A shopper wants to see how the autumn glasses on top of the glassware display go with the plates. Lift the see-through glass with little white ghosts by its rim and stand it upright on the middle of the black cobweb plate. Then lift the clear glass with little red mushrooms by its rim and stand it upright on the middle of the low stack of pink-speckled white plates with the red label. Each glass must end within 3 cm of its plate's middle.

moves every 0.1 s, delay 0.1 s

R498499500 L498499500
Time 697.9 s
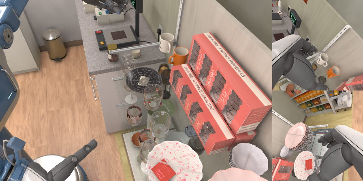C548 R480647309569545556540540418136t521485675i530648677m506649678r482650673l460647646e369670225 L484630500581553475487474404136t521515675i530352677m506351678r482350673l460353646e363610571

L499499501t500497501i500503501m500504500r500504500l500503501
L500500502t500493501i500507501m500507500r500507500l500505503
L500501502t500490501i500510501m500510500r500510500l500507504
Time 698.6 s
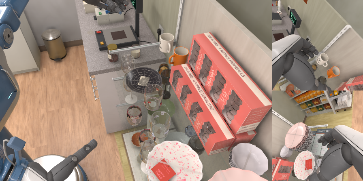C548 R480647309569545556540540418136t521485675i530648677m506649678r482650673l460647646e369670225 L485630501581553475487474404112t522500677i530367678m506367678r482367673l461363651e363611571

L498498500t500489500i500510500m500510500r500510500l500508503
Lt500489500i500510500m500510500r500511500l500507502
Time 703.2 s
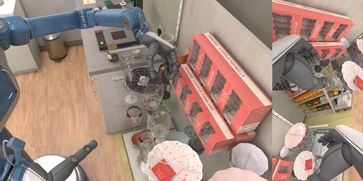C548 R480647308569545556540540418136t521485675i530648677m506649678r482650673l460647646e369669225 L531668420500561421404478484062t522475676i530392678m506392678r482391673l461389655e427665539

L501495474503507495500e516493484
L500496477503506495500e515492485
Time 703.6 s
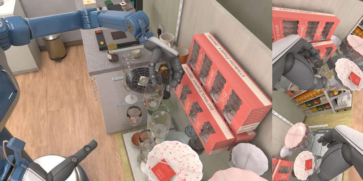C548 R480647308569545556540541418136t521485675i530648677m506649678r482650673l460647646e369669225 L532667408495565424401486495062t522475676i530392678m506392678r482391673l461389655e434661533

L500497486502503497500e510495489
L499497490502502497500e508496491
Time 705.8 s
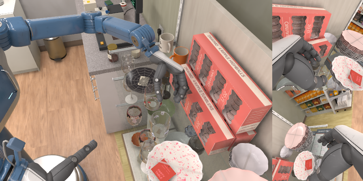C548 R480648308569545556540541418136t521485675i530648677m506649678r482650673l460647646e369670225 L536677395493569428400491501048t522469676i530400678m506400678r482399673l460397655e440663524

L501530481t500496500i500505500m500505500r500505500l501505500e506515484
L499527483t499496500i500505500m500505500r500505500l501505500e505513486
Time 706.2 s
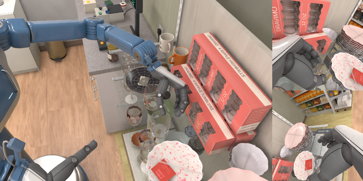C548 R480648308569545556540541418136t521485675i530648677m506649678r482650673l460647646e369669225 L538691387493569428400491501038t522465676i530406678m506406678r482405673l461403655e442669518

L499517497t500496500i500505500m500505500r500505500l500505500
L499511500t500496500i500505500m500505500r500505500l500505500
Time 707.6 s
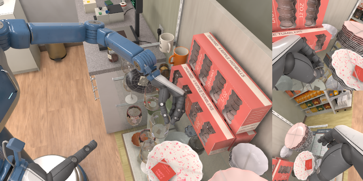C548 R480647308569545556540541418136t521485675i530648677m506649678r482650673l460647646e369669225 L538698385494569428400492501001t522447676i530427678m505423678r482427673l461424655e442673516

Lt502481493i499510496l500502500
Li499510496
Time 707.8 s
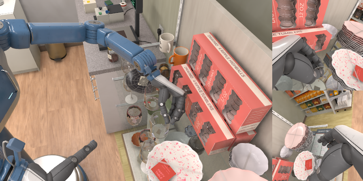C548 R480648308569545556540541418136t521485675i530648677m506649678r482650673l460647646e369669225 L538698385494569428400492501000t522447676i529428677m505425678r482429673l460426655e442673516

Lt502481493i499511496
Lt502480493
Lm500508497
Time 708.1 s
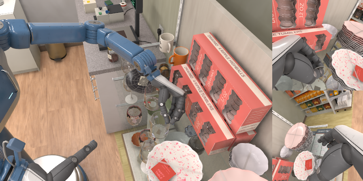C548 R480648308569545556540541418136t521485675i530648677m506649678r482650673l460647646e369669225 L538698385494569428400492501000t522446676i529428678m506425678r482430673l461427655e442673516

Lt502479492i500512495
L499493502t502478492
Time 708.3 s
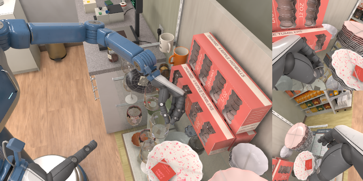C548 R480648308569545556540541418136t521485675i530648677m506649678r482650673l460647646e369669225 L538698385494569428400492501000t522446676i529428678m506425678r482430673l461427655e442673516

L498484502i499512495
L498469502500498500500t503476491i498512495m501509496
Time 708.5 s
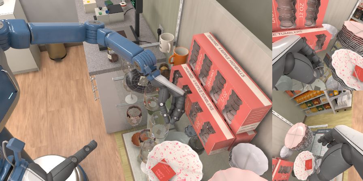C548 R480648308569545556540541418136t521485675i530648677m506649678r482650673l460647646e369669225 L539697385494569428400492500000t522447676i530429677m506424678r482430673l461427655e442672516

L497457503500497500500t503474490i498513495m501510495e507481498
L495451508500497500500e506477501
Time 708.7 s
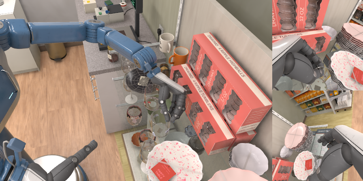C548 R480648308569545556540541418136t521485675i530648677m506649678r482650673l460647646e369669225 L539690385495569428400492499000t521446676i529429677m506425678r482430673l461427655e443669517

L494449516500497500500e502477507
L492456526500495500500e496481514
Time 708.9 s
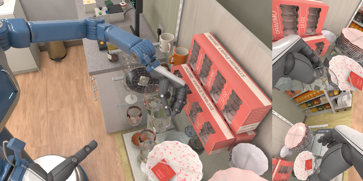C548 R480648308569545556540541418136t521485675i530648677m506649678r482650673l460647646e368669225 L538683386497569428400492497000t521446676i529429678m506425678r482430673l461427655e443666517

L490467534500491500500e491485519
L487479541500488501500
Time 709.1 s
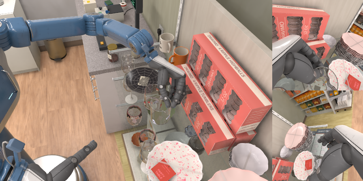C548 R480648308569545556540541418136t521485675i530648677m506649678r482650673l460647646e368669225 L537672392501569428401493491000t521447676i529429678m506425678r482430673l461427655e441660523

L485487547500486501500
L485494552500485500500
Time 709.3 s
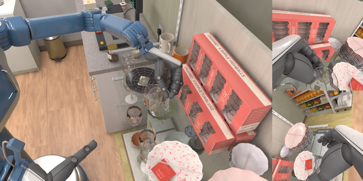C548 R480647308569545556540541418136t521485675i530648677m506649678r482650673l460647646e368669225 L535668398506569428402493484000t521447676i529429678m506425678r482430673l461427655e439659526

L484498555500485500500e473497532
L484500556500486501500e471496532
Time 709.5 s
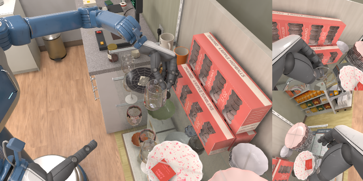C548 R480647308569545556540541418136t521485675i530648677m506649678r482650673l460647646e368669225 L532667412517569430405493470000t521447676i529429678m506425678r482430673l461427655e430659537

L484499557500487501500e470496530
L484500557501487501500e469495529
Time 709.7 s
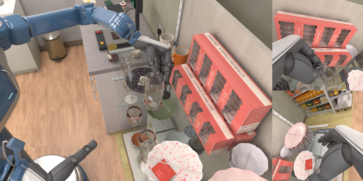C548 R480647308569545556540541418136t521485675i530648677m506649678r482650673l460647646e368669225 L530667421523569431408493463000t521447676i529429678m506425678r482430673l461427655e427658541

L483501557501486501500e469494527
L484501555501485500500e470494524
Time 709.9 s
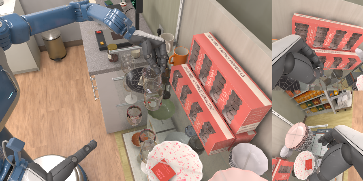C548 R480647308569545556540541418136t521485675i530648677m506649678r482650673l460647646e368669225 L527667436531569435413493451000t521447676i529429678m506425678r482430673l461427655e416656551

L484503553500485501500e471494521
L486506547500485501500e475496517
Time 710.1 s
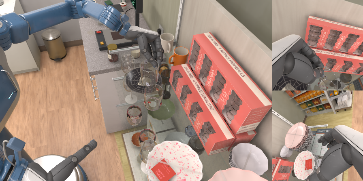C548 R480647309569545556540541418136t521485675i530648677m506649678r482650673l460647646e369669225 L524667447539569438419494442000t521447676i529429678m506425678r482430673l461427655e409655556

L488512541501486501500e479498514
L490522534501490501500
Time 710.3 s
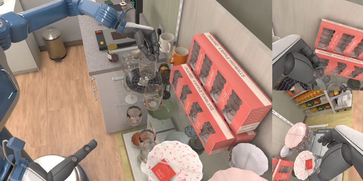C548 R480647309569545556540540418136t521485675i530648677m506649678r482650673l460647646e369669225 L522668457545568443426493434000t521447676i529429678m506425678r482430673l461427655e404654560

L492531530500494501500
L494538524500497500500
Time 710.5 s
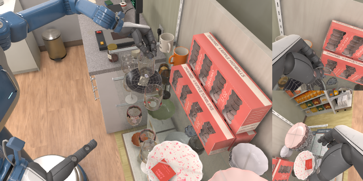C548 R480647308569545556540541418136t521485675i530648677m506649678r482650673l460647646e369670225 L520673464548569446430494429000t521447676i529429678m506425678r482430673l461427655e399654562

L495540517501498500500
L496536510501498501500
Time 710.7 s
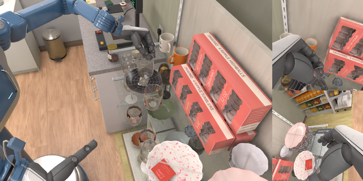C548 R480647308569545556540541418136t521485675i530648677m506649678r482650673l460647646e369670225 L520680468549569447431494428000t521447676i529429678m506425678r482430673l461427655e396655564

L497527505
L498515502500499500500
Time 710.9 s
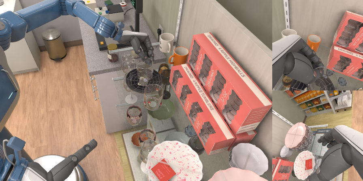C548 R480647309569545556540540418136t521485675i530648677m506649678r482650673l460647646e369670225 L519689471550569448432494427000t521447676i529429678m506425678r482430673l461427655e393657565

L498505500
hold
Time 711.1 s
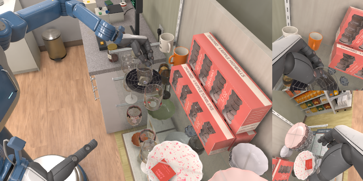C548 R480647309569545556540540418136t521485675i530648677m506649678r482650673l460647646e369670225 L519692471550569448432494427000t521447676i529429678m506425678r482430673l461427655e393658565

hold
hold
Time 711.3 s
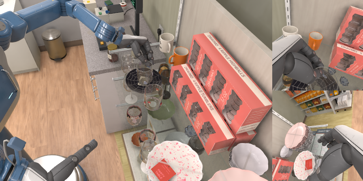C548 R480647309569545556540540418136t521485675i530648677m506649678r482650673l460647646e369670225 L519692471550569448432494427000t521447676i529429678m506425678r482430673l461427655e393658565

hold
L499498499
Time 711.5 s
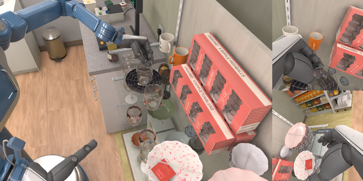C548 R480647309569545556540540418136t521485675i530648677m506649678r482650673l460647646e369670225 L519692471550569448432494426000t521447676i529429678m506425678r482430673l461427655e393658565

hold
L498498499
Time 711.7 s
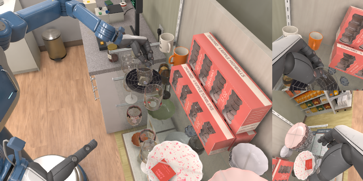C548 R480647309569545556540540418136t521485675i530648677m506649678r482650673l460647646e369670225 L519692471550569448432494427000t521447676i529429678m506425678r482430673l461427655e393658565

hold
hold
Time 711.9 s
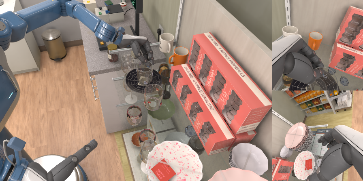C548 R480647309569545556540540418136t521485675i530648677m506649678r482650673l460647646e369670225 L519692471550569448432494426000t521447676i529429678m506425678r482430673l461427655e393658565

hold
L499500500499500501500
L498502500498500502500t505474490i499512495
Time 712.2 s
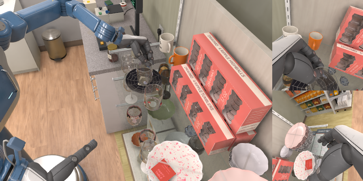C548 R480647309569545556540540418136t521485675i530648677m506649678r482650673l460647646e369670225 L519692471550569448432494426000t521447676i529429678m506425678r482430673l461427655e393658565

L498503500497500502500
L498504500497500503500
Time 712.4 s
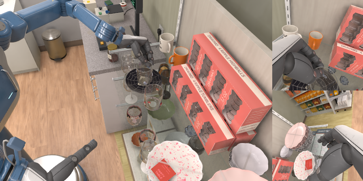C548 R480647309569545556540540418136t521485675i530648677m506649678r482650673l460647646e369670225 L519693470549569447433492427000t522447676i529429678m506425678r482430673l461427655e393658565

L498504500497500503500
L498503500498500502500
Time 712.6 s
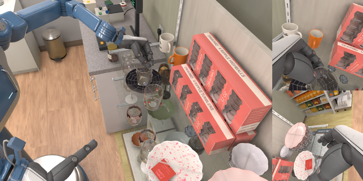C548 R480647309569545556540540418136t521485675i530648677m506649678r482650673l460647646e369670225 L519695470548569446433489427000t522447676i529429678m506425678r482430673l461427655e393658565

L498503500498500502500
L498504500
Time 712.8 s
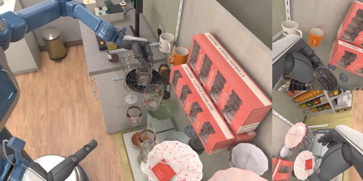C548 R480647309569545556540540418136t521485675i530648677m506649678r482650673l460647646e369670225 L518696470547569445433487427000t522447676i529429678m506425678r482430673l461427655e393658565

L498504500
L498504500
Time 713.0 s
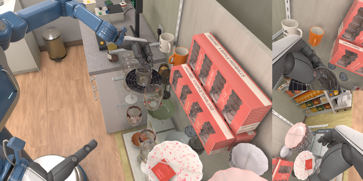C548 R480647309569545556540540418136t521485675i530648677m506649678r482650673l460647646e369670225 L518697470546569444433486427000t522447676i529429678m506425678r482430673l461427655e392658565

L498498500
hold
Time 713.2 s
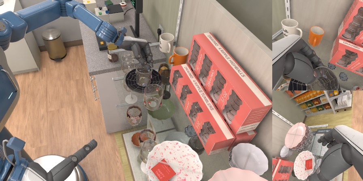C548 R480647308569545556540540418136t521485675i530648677m506649678r482650673l460647646e369670225 L518697470546569444433486427000t522447676i529429678m506425678r482430673l461427655e392658565

hold
hold
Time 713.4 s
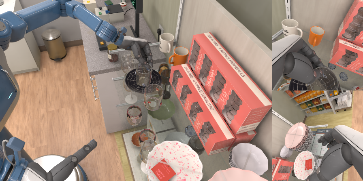C548 R480647308569545556540540418136t521485675i530648677m506649678r482650673l460647646e369670225 L518696470546569444433486427000t522447676i529429678m506425678r482430673l461427655e393658565

hold
hold
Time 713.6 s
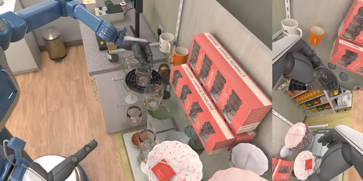C548 R480648309569545556540541418136t521485675i530648677m506649678r482650673l460647646e369670225 L518697470546569444433486427000t522447676i529429678m506425678r482430673l461427655e393658565

L499499500t502487496i500506498m500505498
L499500500t501500500i500500501m500501500
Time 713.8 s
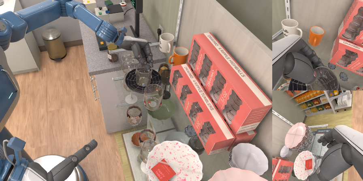C548 R480647309569545556540540418136t521485675i530648677m506649678r482650673l460647646e369670225 L518696470546569444433486427000t522447676i529429678m506425678r482430673l461427655e393658565

L499499500t500501500m500499500r500499500l500499500
L498497500i500499500
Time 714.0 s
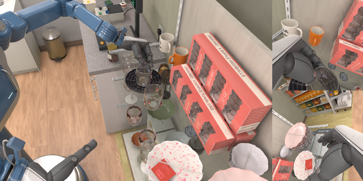C548 R480647308569545556540540418136t521485675i530648677m506649678r482650673l460647646e369670225 L518697470546569444433486427001t522448677i530428678m506425678r482430673l461427655e393658565

L498490501t500500499i500497500m500498499r500498500l500498500
L497480501i500496500r500498500l500498500
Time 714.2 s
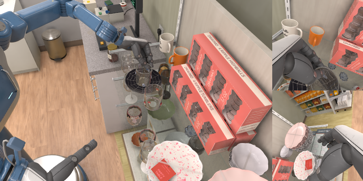C548 R480647308569545556540540418136t521485675i530648677m506649678r482650673l460647646e369670225 L518696470546569444433486427003t522449677i530428678m506423678r482429673l461426655e393658565

L495470500500502500500t500504500i500495500m500495500r500494500l500494500
L495464496500504499500t500508501i500489500m500490501r500491499l500491500
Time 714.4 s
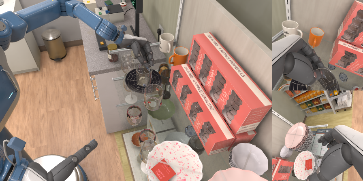C548 R480647309569545556540540418136t521485675i530648677m506649678r482650673l460647646e369670225 L518691471546569444433486427004t522449676i529425678m506423677r482427673l461425655e392656565

L503462484500509499500t500510500i500488499m500488500r500484500l501489500
L511463471500514498500t500511500i500485500m500489500r500490499l500484500
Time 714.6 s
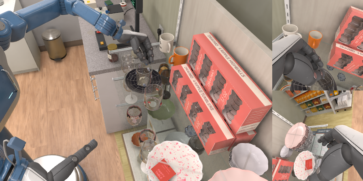C548 R480647309569545556540540418136t521485675i530648677m506649678r482650673l460647646e369670225 L517686470545569443431486429012t522453676i530421678m506418678r482423672l461420655e392655565

L517472463500516498500t500511500i500487500m500489500r500489500l501488500e530500485
L518481461500517498500r500489500l500489500e530502484
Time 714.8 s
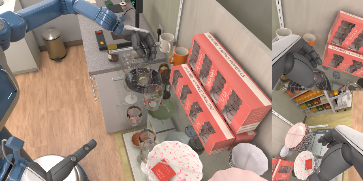C548 R480647309569545556540540418136t521485675i530648677m506649678r482650673l460647646e369670225 L520676462538568438423487438031t522461676i530409678m506409678r482413672l461408655e399655562

L517489460500518497500t500503500l500493500
L516496461499517497500t500499500
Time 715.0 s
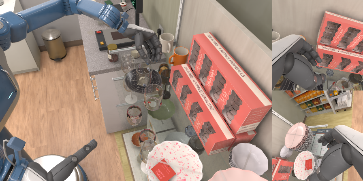C548 R480648308569545556540541418136t521485675i530648677m506649678r482650673l460647646e369670225 L524674453531568434415488448042t522466676i530404678m506403678r482405672l461402655e405656558

L515505463499516497500t500498500
L514513466499515497500
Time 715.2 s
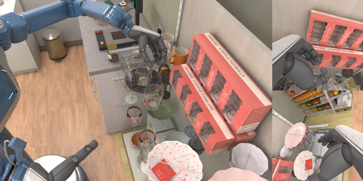C548 R480648308569545556540541418136t521485675i530648677m506649678r482650673l460647646e369670225 L527673445523568430409489459041t522466676i530403678m506403678r482402672l461400655e411658555

L511516473499511498500
L508513482499507498500
